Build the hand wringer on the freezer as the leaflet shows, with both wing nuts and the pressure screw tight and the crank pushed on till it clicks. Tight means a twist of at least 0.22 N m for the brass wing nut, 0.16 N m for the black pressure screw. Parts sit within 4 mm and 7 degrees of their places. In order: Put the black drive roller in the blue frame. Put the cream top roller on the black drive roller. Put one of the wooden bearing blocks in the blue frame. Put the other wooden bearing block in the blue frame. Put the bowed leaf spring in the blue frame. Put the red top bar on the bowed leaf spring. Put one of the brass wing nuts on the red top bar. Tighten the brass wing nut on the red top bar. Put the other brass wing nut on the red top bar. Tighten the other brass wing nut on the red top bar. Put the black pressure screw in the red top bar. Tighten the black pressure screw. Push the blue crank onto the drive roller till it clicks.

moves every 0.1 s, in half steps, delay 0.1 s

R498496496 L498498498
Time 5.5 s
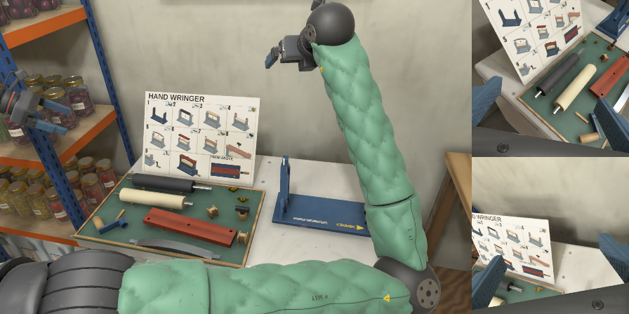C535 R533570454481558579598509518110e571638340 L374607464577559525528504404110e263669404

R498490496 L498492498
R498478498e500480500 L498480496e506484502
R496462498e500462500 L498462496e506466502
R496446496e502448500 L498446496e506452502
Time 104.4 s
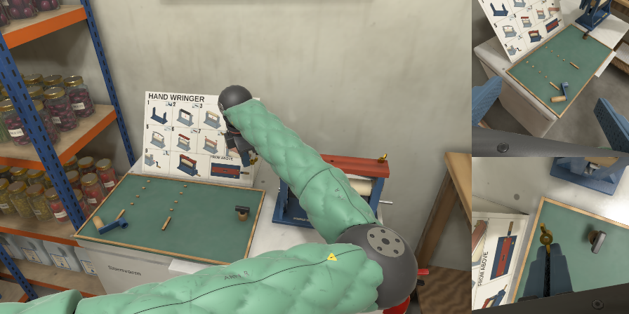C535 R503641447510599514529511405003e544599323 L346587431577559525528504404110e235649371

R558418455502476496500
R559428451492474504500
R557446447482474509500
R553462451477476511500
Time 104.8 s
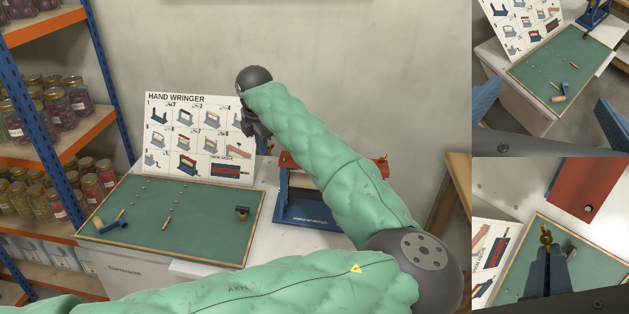C535 R517625437506599512548508412003e548586309 L346587431577559525528504404110e235649371

R544474458478480509500
R530494470484486507500
R515510481490492503500
R507510488496496502500
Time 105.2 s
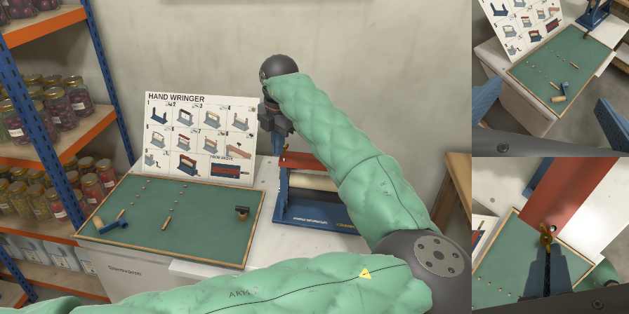C535 R524623430500600501557500418003e549584306 L346587432577559525528504404110e235649371

R500502494
hold
hold
hold
hold
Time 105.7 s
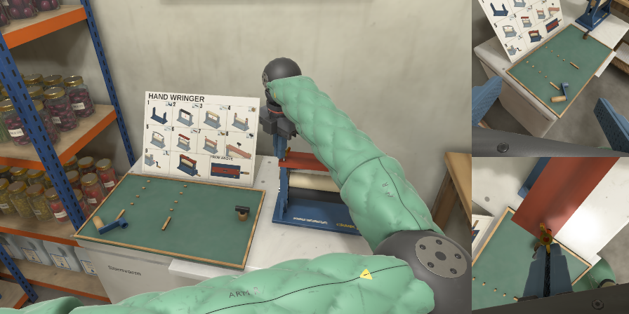C535 R524624430500600500557500418003e549584306 L346587431577559525528504404110e235649371

R496504496
R496510494500500498500
R496512496
R496508498500502500500
R496504500500514500500
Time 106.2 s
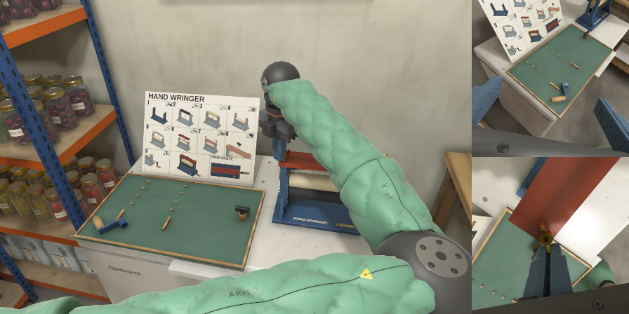C535 R524627430500600500557500418003e549584306 L346587431577559525528504404110e235649371

R496498502500528500500
R496498504500538500500
R496498504500538500500
R496498504500538500500
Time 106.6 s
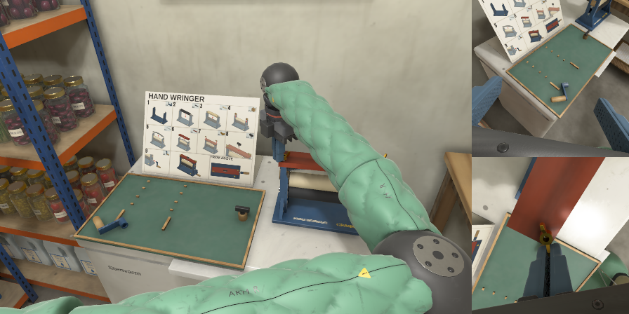C535 R523627431500600500540500408003e549585307 L346587431577559525528504404110e235649371

R496498504500538500500
R496498504500538500500
R498498504500538500500
R498498504500538500500
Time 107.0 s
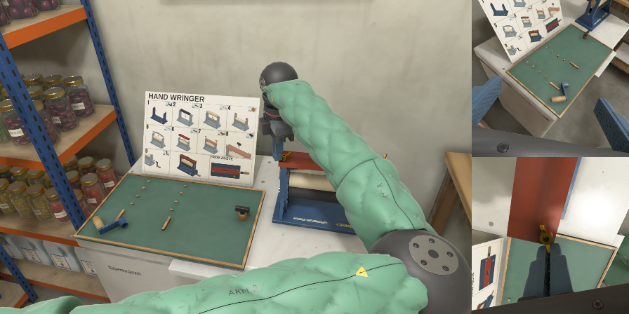C535 R523627432500600500514499401003e549586309 L346587431577559525528504404110e235649371

R498498504500538500500
R498498504500538500500
R498498504500538500500
R498498504500538500500
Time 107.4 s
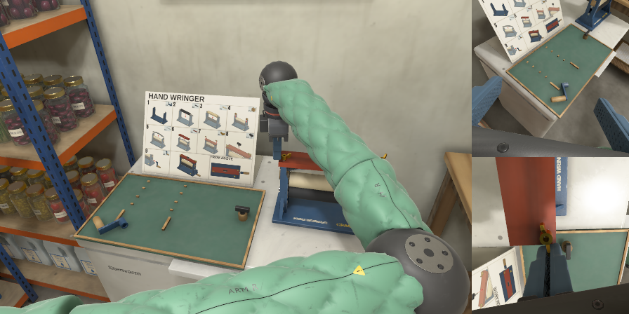C535 R523627433500600499487499401003e548587310 L346587431577559525528504404110e235649371

R500498504500540500500
R500498504500538500500e495510522
R500498504500538500500
R500498504500538500500
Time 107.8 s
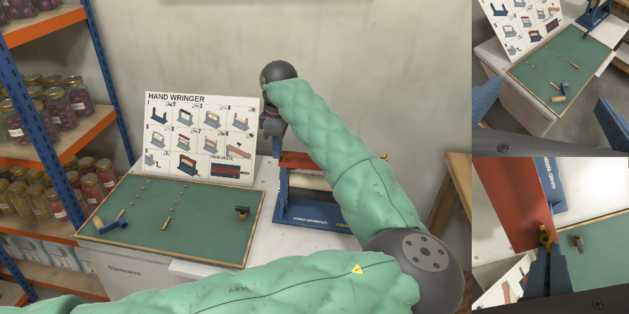C535 R523627434500600499464499407003e548588311 L346587431577559525528504404110e235649371

R500496502500534500500
R500492500500522500500
R498488498500510500500
hold
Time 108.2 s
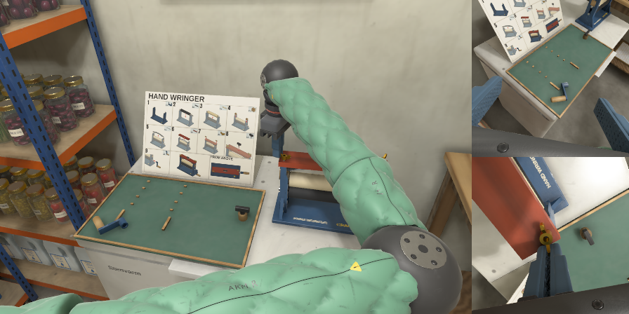C535 R524627435500600499443499418003e548588312 L346587432576559525528504404110e235649371

hold
R498488498500500500540
R498488498500500500540
R498488498500500500540
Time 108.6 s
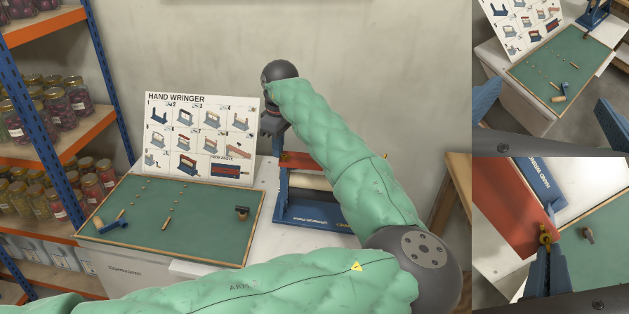C535 R524627435500600499443499418017e548588312 L346587431577559525528504404110e235649371

R498498496500500500520
hold
hold
R502496498
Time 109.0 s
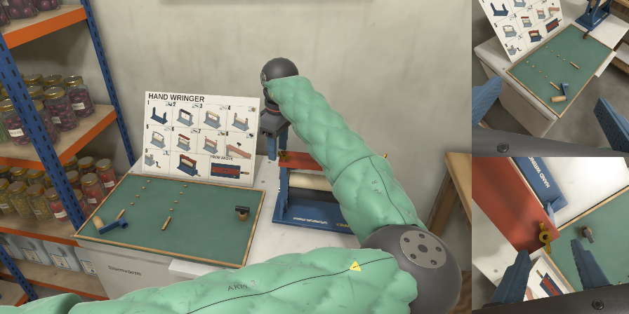C535 R524626435499600499443499418048e548588312 L346587431577559525528504404110e235649371

R518500497
R534506496
R516504507500496498500
R489500521500492498500
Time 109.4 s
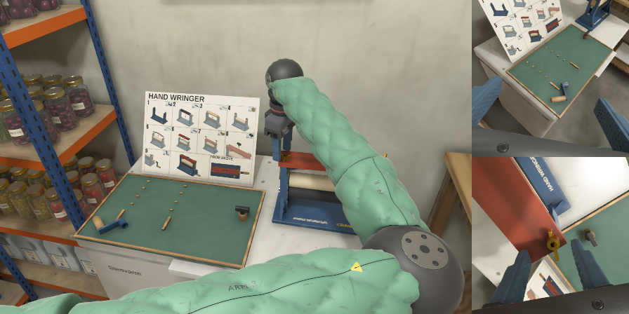C535 R528628435499600499443499418048e548588311 L346587431577559525528504404110e235649371

R482496535502490500500
R500496536500492500500
R517496529500492500500
R529496520500492500500
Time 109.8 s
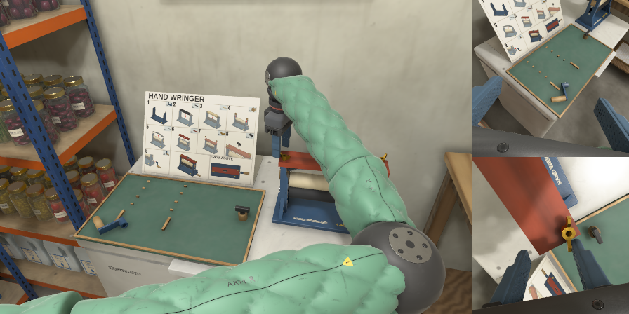C535 R527628441500600499447499415049e546592317 L346587432577559525528504404110e235649371

R536496502502490498500
R535496486502490498500
R532496472502492498500
R524496467500492500500
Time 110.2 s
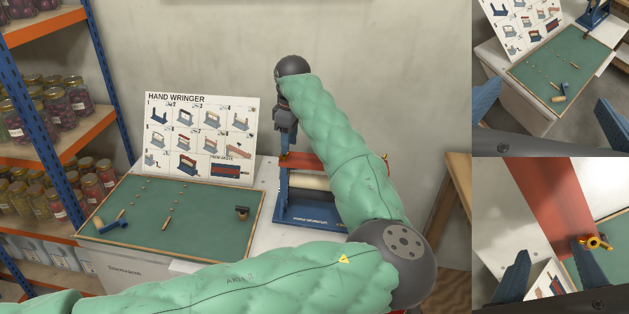C535 R533628443500600499453499412048e546592318 L346587432577559525528504404110e235649371

R506496462500490500500
R486496461500490500500
R470496470500490500500
R461496484500492500500
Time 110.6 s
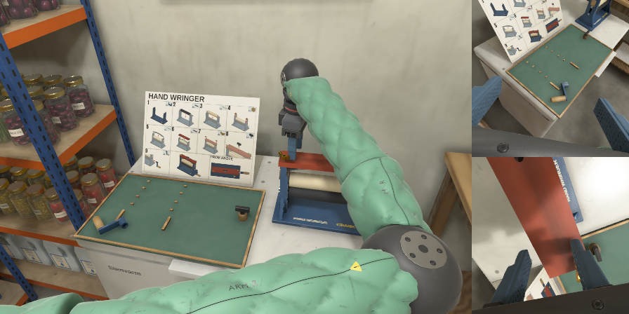C535 R535628437500600500459500409048e548587311 L346587431577559525528504404110e235649371

R454496498500492500500
R453496510500490500500
R461496524500490500500
R474496533500492502500
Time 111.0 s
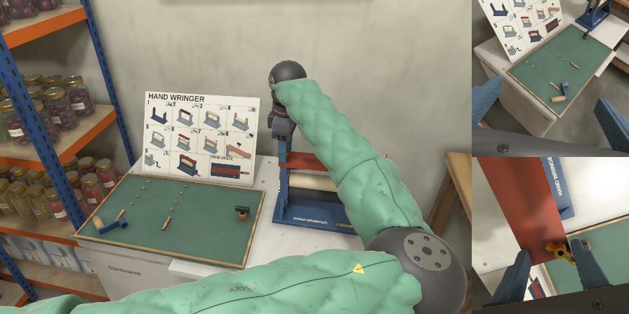C535 R526628436501600500466500406048e547589313 L346587431577559525528504404110e235649371

R494496536500492502500
R510496535500492500500
R525496521500492500500
R534496506500492500500
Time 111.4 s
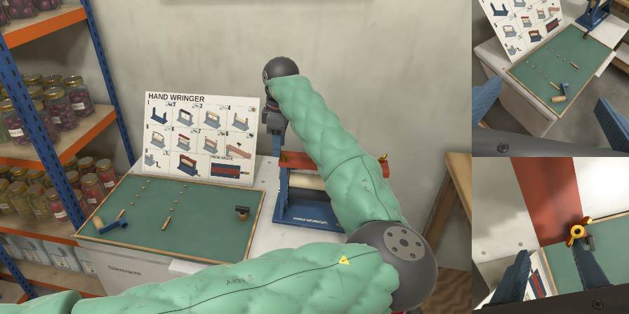C535 R526628444500600499471499404048e545594320 L346587431577559525528504404110e235649371

R541496490502492498500
R539496482502490498500
R526496471500490500500
R508496462500490500500
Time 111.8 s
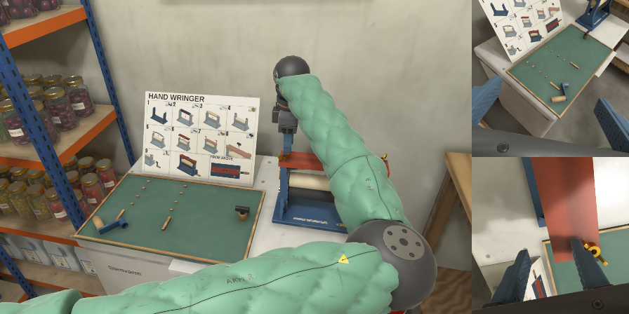C535 R534628442500600500478500403048e546591316 L346587431577559525528504404110e235649371

R490496459500492498500
R476496463500492498500
R463496476500490500500
R456496492500490500500
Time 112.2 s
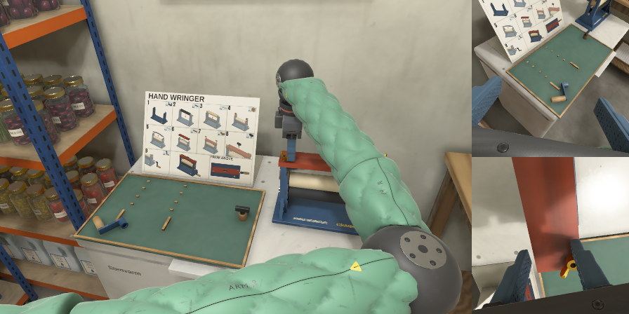C535 R532628436500600500483500402048e548588311 L346587431577559525528504404110e235649371

R452496507500490500500
R455496518500492502500
R470496529500492502500
R488496535500492500500
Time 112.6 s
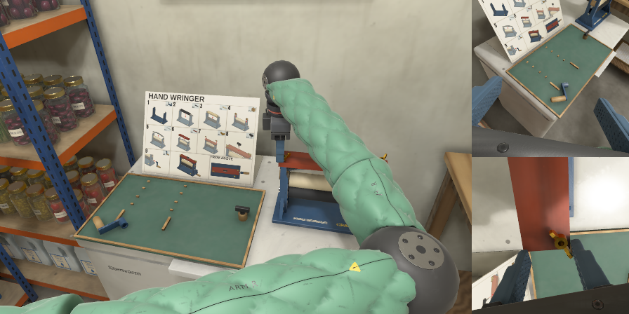C535 R523628438500600500490500400048e547591315 L346587431577559525528504404110e235649371

R506496532500492500500
R523496525500490500500
R533496512500490500500
R538496500500492500500
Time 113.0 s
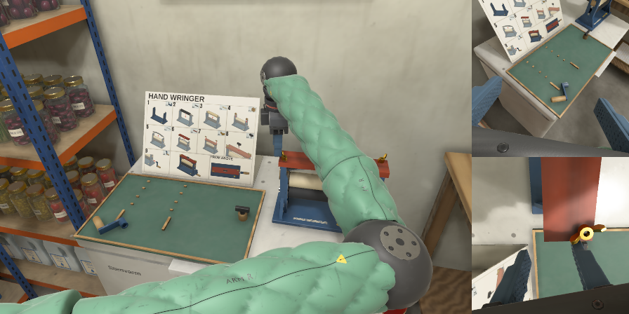C535 R525628444500600499496499400049e545594320 L346587432577559525528504404110e235649371

R537496486502492498500
R529496473502490498500
R514496463500490500500
R498496456500492500500
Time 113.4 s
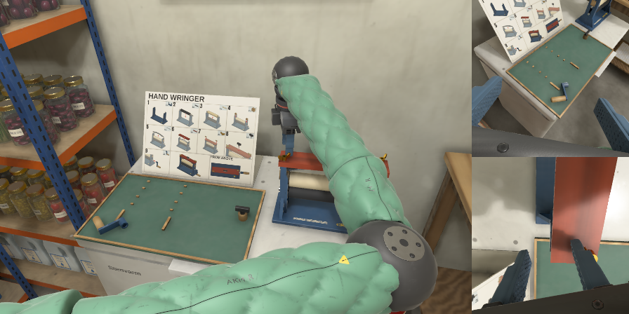C535 R532628443500600500502500400048e546592317 L346587431577559525528504404110e235649371

R480496463500492500500
R465494472500490500500
R455496486500490500500
R452496496500492500500
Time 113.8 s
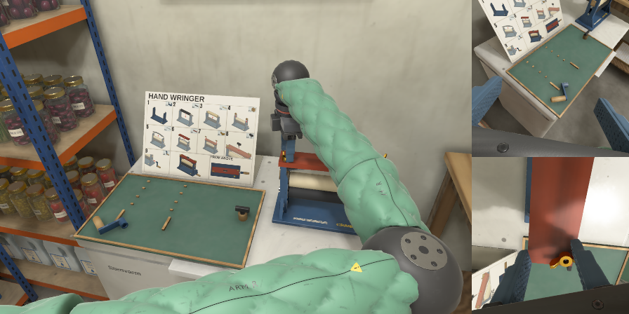C535 R528628436500600500510500400048e548588311 L346587431577559525528504404110e235649371

R459496510500492500500
R471496525500492500500
R484498535500492500500
R498498536500492500500e481530557
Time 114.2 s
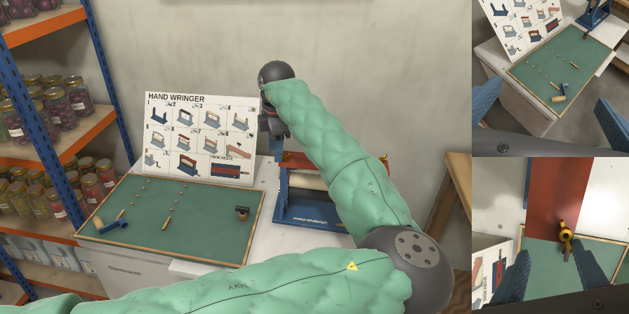C535 R521628439500600500515500401049e546592317 L346587431577559525528504404110e235649371

R517498527500490500500
R531496516500490500500
R538496504500490500500
R540494494502492500500
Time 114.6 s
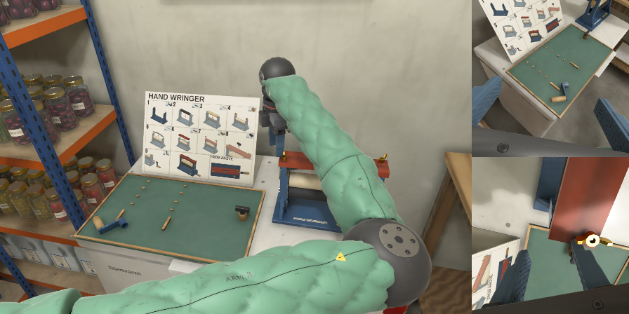C535 R525629444500600499522499402048e545594321 L346587432577559525528504404110e235649371

R531496480502492500500
R518496465500492500500
R500496458500490498500
R486496457500490498500
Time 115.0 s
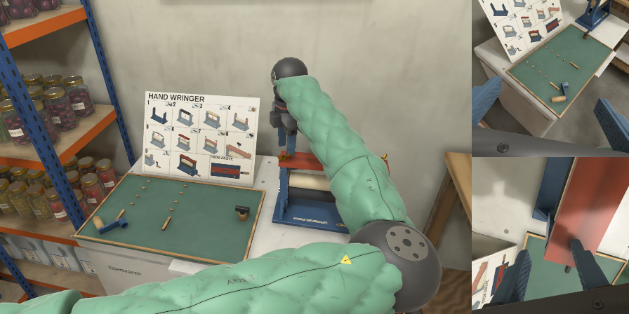C535 R531629440500600500528500404048e547590314 L346587431576559525528504404110e235649371

R470496466500490500500
R461496476500490500500
R477496483500480500500
R499496488500468500490
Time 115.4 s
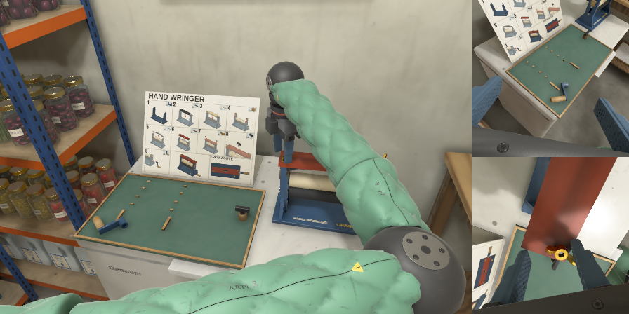C535 R526629435500600500534500406048e548587310 L346587431577559525528504404110e235649371

R511496489500462500500
R511496489500464500500
R507496490500476500500
hold
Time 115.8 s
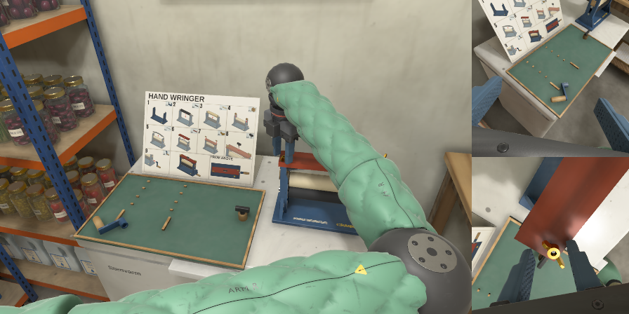C535 R527629433500600500555500417038e549585308 L346587431577559525528504404110e235649371

hold
R498496498500500500462
hold
hold
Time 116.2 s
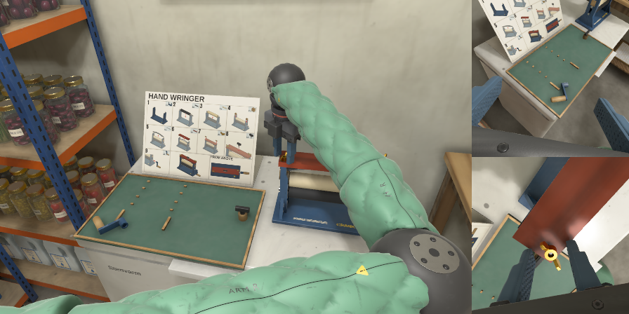C535 R527629433500600500559500419038e549585308 L346587431577559525528504404110e235649371

hold
hold
hold
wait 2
R498496498500542500500
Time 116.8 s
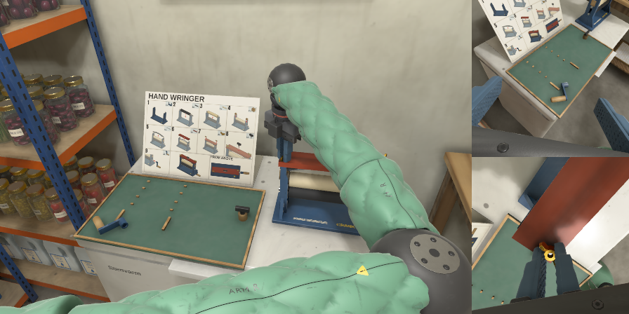C535 R528629432500600500559500419012e549585308 L346587431577559525528504404110e235649371

R498496498500584500500
R498496498500604500500
R498496498500606500500
R498496498500604500500
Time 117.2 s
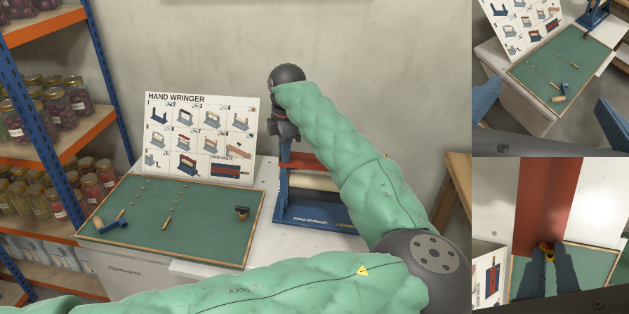C535 R528629432500600500507500400012e549585308 L346587431577559525528504404110e235649371

R498496498500606500500
R498496498500606500500
R498496498500602500500
R498496498500566500500
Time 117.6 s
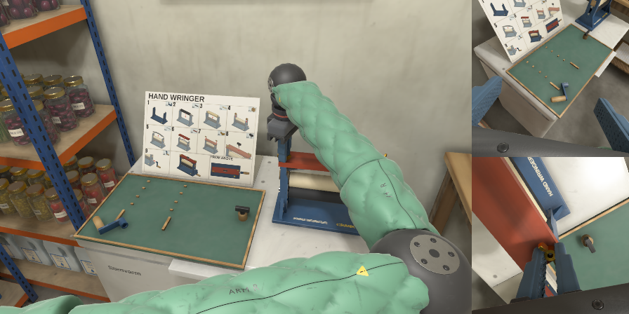C535 R528629433500600500432499427012e549585308 L346587431577559525528504404110e235649371

hold
hold
hold
R498496498500504500518
hold
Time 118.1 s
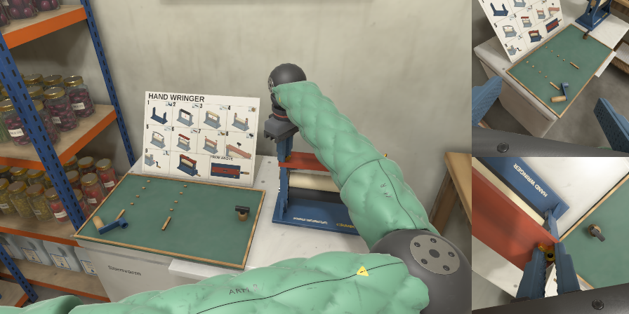C535 R528629433499600500425499434012e549585308 L346587431577559525528504404110e235649371

hold
hold
hold
hold
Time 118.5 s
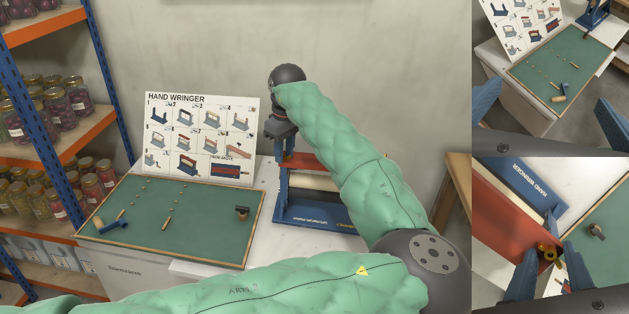C535 R528629433499600500424499435030e549585308 L346587431577559525528504404110e235649371

R498476498
R494456498500498500500
R476450495500488498500
R456460492500478498500
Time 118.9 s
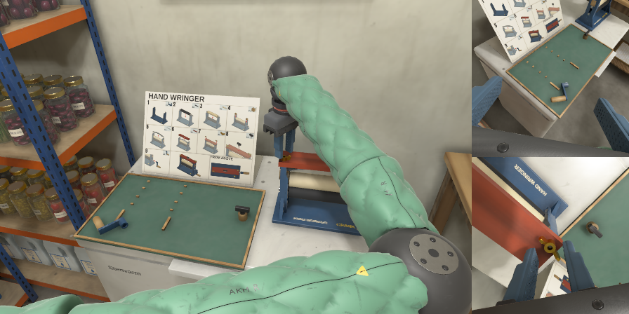C535 R527624433499600500424499435030e549585308 L346587431576559525528504404110e235649371

R442474489500468500500
R437490487500464500500
R437506487500464500500
R437520489500464500500
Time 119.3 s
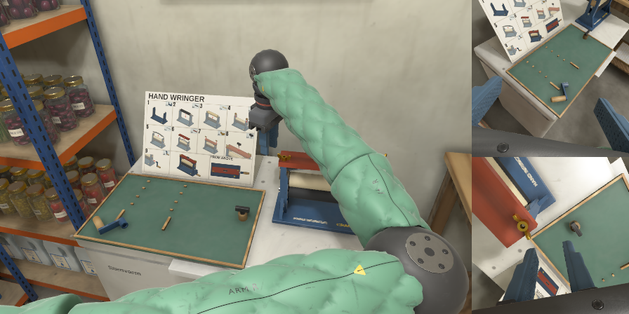C535 R516620431500600500441500419030e548586310 L346587431577559525528504404110e235649371

R442546489500466500500
R448570489500470500500
R456588492500476502500
R462592492500482502500e495522516
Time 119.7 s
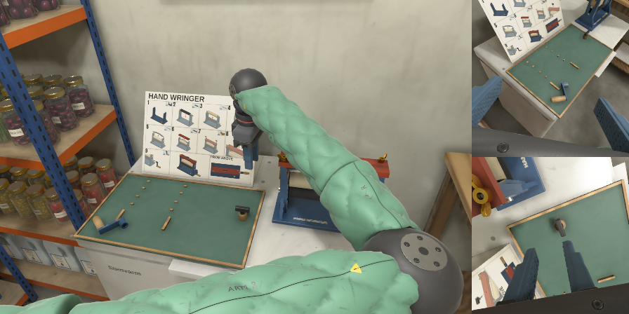C535 R504634429500600500463500407030e548589311 L346587431577559525528504404110e235649371

R468592492500484500500e495522516
R474578495502486500500
R476562495500488500500
R482542495500492500500
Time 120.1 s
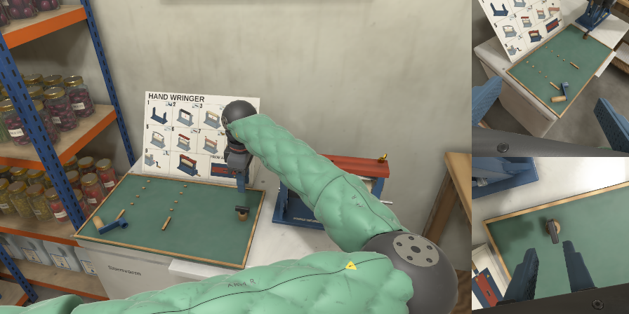C535 R499650429500600500472500404030e548591312 L346587431577559525528504404110e235649371

R490520497
R496504498502498500500
hold
hold
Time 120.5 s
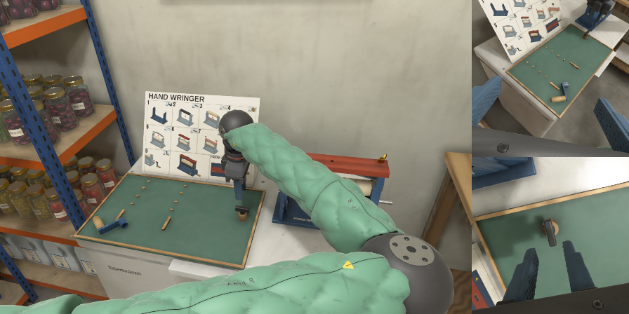C535 R497655428500600500474500403030e547592312 L346587431577559525528504404110e235649371

R500518496500502500500
R502540496
R502554496500502500500
R502552498500502500500
